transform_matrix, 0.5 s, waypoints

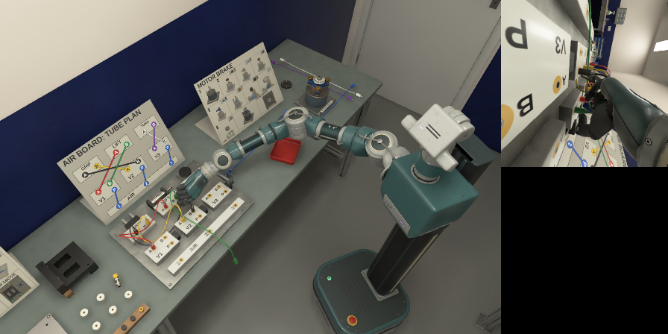R 728 -431 882, 74 -37 -57, 50 86 10, 17, tips 15 24 107, 17 70 108, 7 43 70, -10 42 60, -22 40 54. Base. Camera 773 425 2100, -23 -57 -79, -93 37 0
matrix: -0.449 0.504 0.738 0.728 0.358 0.858 -0.369 -0.431 -0.819 0.098 -0.565 0.882; gripper: 0.017; thumb: 0.015 0.024 0.107; index: 0.017 0.070 0.108; middle: 0.007 0.043 0.070; ring: -0.010 0.042 0.060; little: -0.022 0.040 0.054
base: 0.000 0.000 0.000

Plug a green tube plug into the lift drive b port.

matrix: -0.460 0.502 0.733 0.699 0.347 0.861 -0.372 -0.413 -0.817 0.084 -0.570 1.012; gripper: 0.018; thumb: 0.016 0.024 0.107; index: 0.017 0.070 0.107; middle: 0.007 0.044 0.074; ring: -0.010 0.041 0.065; little: -0.021 0.039 0.060
